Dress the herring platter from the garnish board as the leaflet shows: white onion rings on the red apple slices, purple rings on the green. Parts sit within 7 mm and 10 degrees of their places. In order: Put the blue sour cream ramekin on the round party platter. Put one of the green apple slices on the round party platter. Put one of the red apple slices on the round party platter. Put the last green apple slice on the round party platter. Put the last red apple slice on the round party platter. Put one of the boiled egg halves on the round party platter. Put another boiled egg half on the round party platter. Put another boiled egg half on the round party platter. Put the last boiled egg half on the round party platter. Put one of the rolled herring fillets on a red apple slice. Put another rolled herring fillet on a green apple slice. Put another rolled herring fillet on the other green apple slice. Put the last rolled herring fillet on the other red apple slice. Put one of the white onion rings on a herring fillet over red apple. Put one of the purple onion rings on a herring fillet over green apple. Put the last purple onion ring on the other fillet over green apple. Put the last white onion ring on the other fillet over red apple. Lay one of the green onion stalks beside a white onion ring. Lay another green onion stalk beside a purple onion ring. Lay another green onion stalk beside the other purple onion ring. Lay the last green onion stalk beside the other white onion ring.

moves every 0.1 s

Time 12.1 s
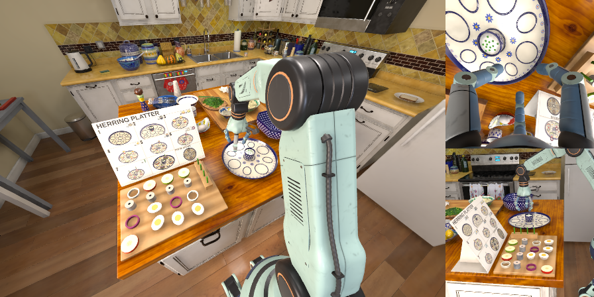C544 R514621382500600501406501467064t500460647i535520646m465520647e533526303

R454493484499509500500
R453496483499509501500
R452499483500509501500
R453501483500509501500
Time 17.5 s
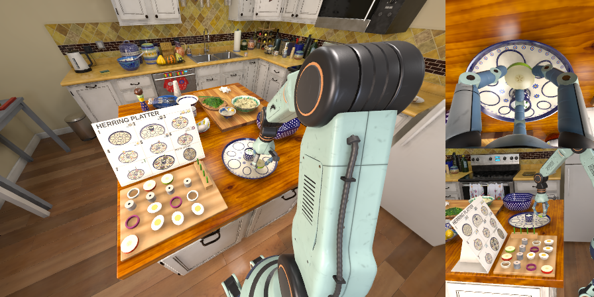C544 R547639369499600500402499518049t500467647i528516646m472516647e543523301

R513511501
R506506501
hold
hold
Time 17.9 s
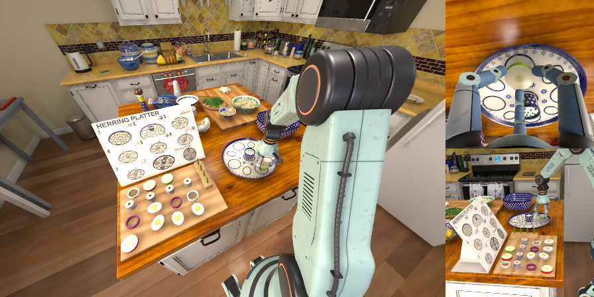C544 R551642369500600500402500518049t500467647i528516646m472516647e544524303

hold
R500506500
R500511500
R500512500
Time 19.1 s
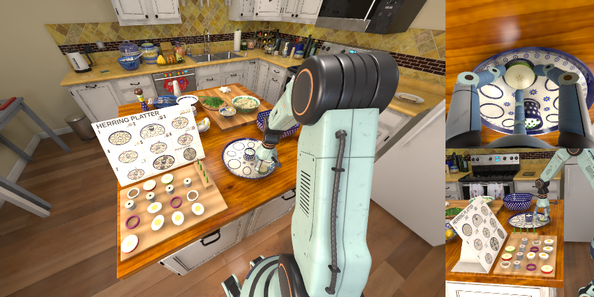C544 R551649369500600500402500518056t500463647i531518647m469517647e544526306

Rm497502500
R500499500i501501500
R500493500
R499485500
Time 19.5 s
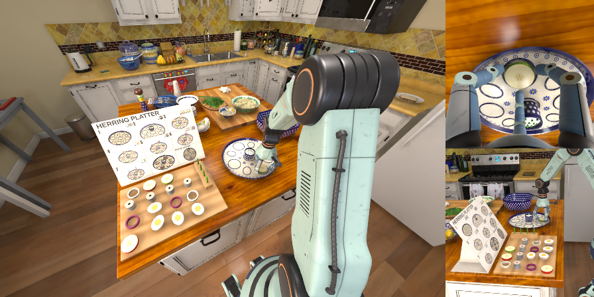C544 R551647369500600500402500518061t500461647i533519647m466519647e544526305

R496476497
R491470494t500498500i502501500m499501500
R479470486499501500500
R468474479499503500500t500499500
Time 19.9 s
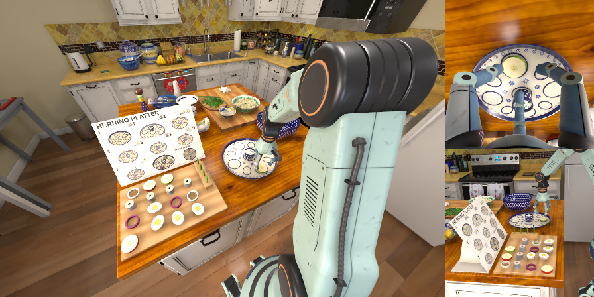C544 R546636366500600500402500518064t500460647i534520647m466520647e542521296

R462479476500504500500
R460484474500504500500
R458489473500504500500
R458492474499504501500
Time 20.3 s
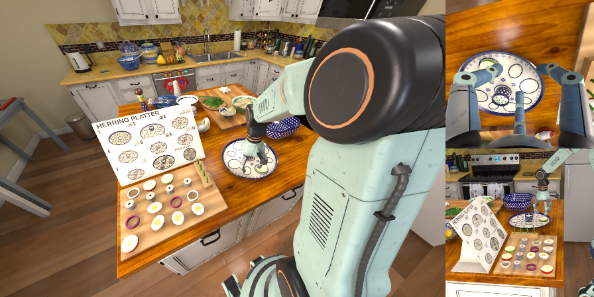C544 R528628355501600501403501524064t500460647i535520647m466520647e538515284

R457494473499504501500
R458496473499505501500
R458497473500505501500
R457498473500504501500
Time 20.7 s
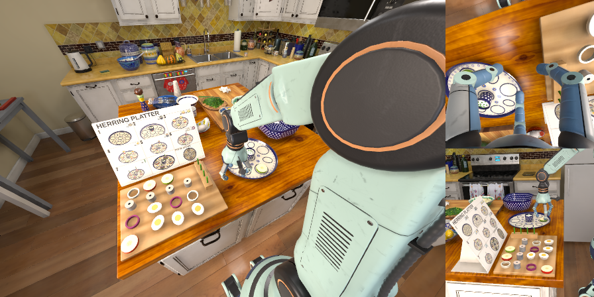C544 R509626343501600501405500531064t500460647i535520647m466520647e537513276

R457499473499504501500
R458500473499504501500
R456501472499505501500
R456502472499505501500
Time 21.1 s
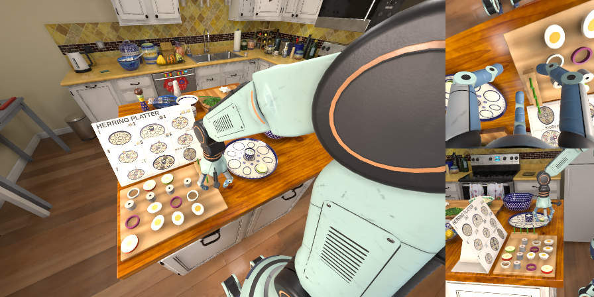C544 R490625330500600501407500538064t500460647i535520647m466520647e534513274

R456503472500504500500
R457503473500504501500
R457504473499505501500
R457505474499505501500
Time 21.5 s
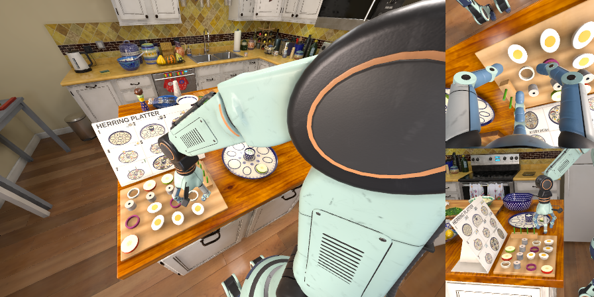C544 R471627318501600501410501544064t500460647i535520647m466520647e528514275

R457505474500504501500
R457505473500504501500
R456506472499504501500
R457507473499504501500
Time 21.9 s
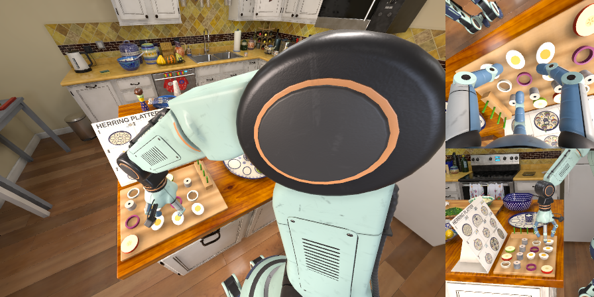C544 R452629306501600501413500550064t500460647i535520647m466520647e518518276

R457508474500505501500
R456509473500505501500
R457509473499504501500
R458510474499504501500
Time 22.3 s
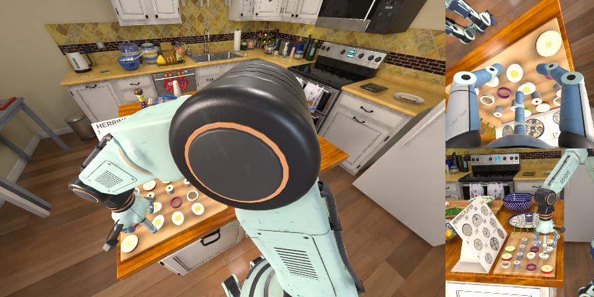C544 R434632294501600500417500556064t500460647i535520647m466520647e505523276

R464511477500505501500
R471510482500504501500
R479509487500503501500
R487509492500503501500
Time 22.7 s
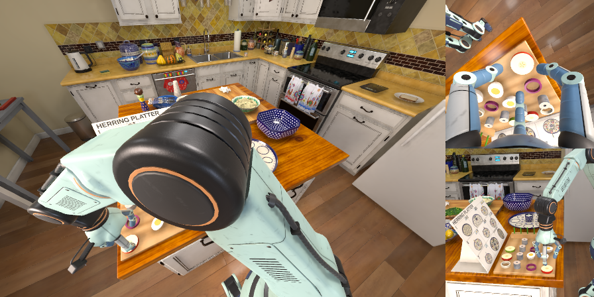C544 R421636285501600501421500561064t500460647i535520647m466520647e494529274

hold
hold
R500500500
hold
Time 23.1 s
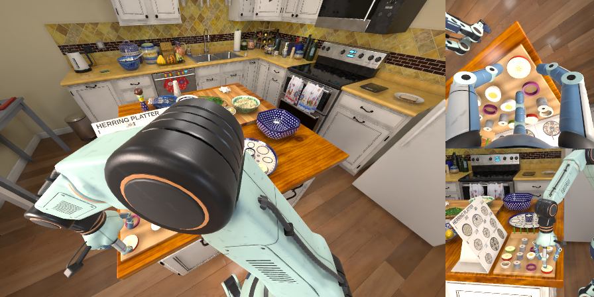C544 R419638284500600500422500562064t500460647i535520647m466520647e493530273

hold
hold
R502509500
R503518500
R502521500
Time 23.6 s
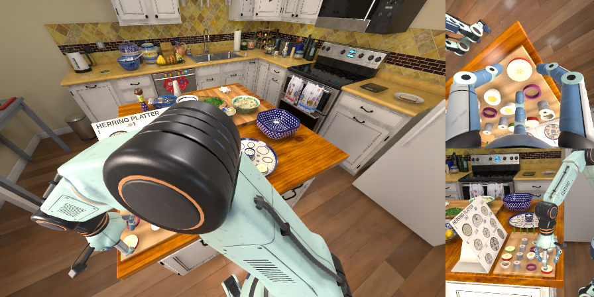C544 R420641284500600500422500562064t500460647i535520647m466520647e492531274

R501518500t500506500i495497500m505497500
R500513500t500510500i491495500
R500508500t500505500i496498500m505497500
R500504500t500505500i496498500m505497500
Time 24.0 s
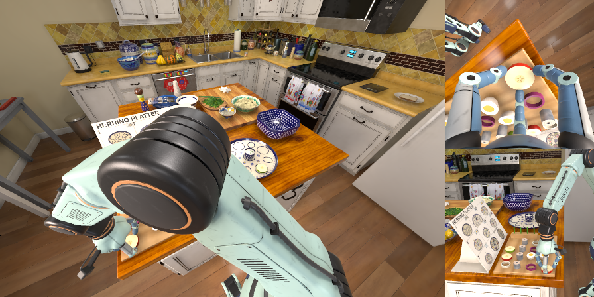C544 R420647284500600500422500562052t500467647i529517647m470518647e489533274

Rt500503499i497498499m503498499
Rt500506498i493496498m507496498
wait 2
R502493502t500504499
R505486505
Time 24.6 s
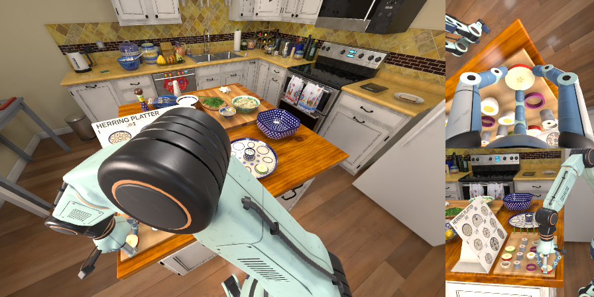C544 R420647285500600501422500562050t500468646i529516646m471517647e490533275

R513481511
R521479518
R530479525
R537481531
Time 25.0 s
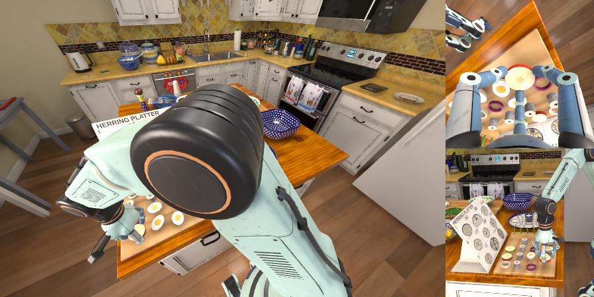C544 R429638292499600500422499562050t500468646i528516646m471517647e500526276

R540484533
R540486534499500499500
R540489534
R540491535
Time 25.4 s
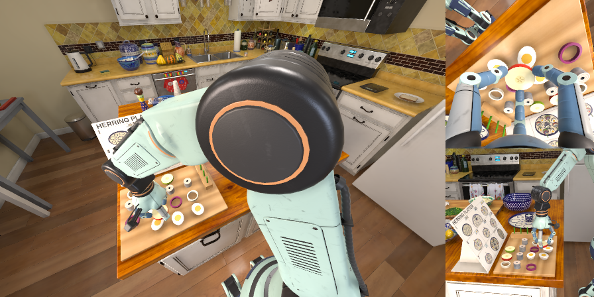C544 R447632307499600499421500562050t500468646i528516646m471517647e513520279

R541492535
R541493535
R542493535
R541494535
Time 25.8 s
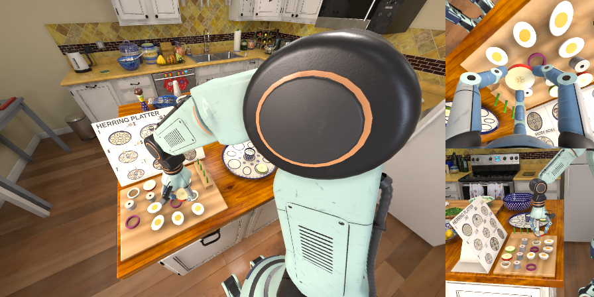C544 R465628323499600499421500562050t500468646i528516646m471517647e523517280

R541496535
R541497536
R541497536
R541497536
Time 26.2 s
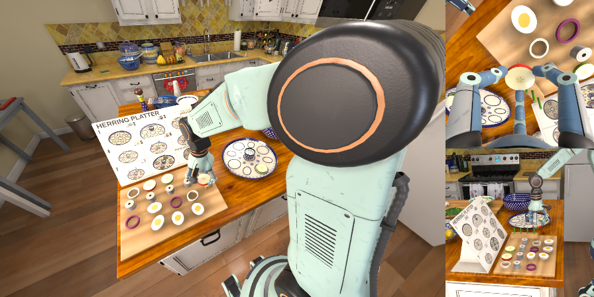C544 R483627339499600499421500562050t500468646i528516646m471517647e529516282

R541498535
R541499536
R541500536
R540501536
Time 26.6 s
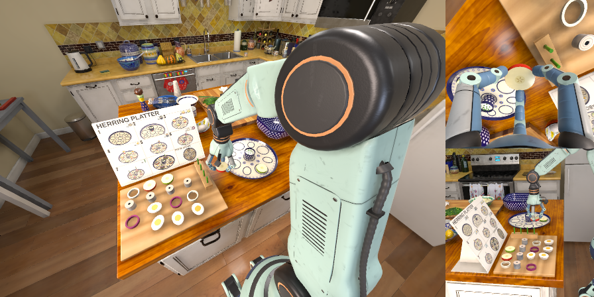C544 R502626354499600499421500562050t500468646i528516646m471517647e532517287

R541501535
R542502536
R541503537
R541504537
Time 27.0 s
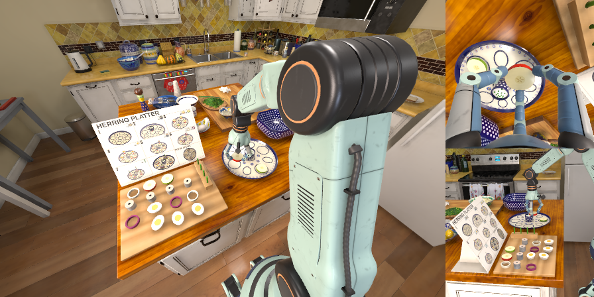C544 R520627370500600500421500562050t500468646i528516646m471517647e535521296

R541505535
R541507536
R541508536
R541510536
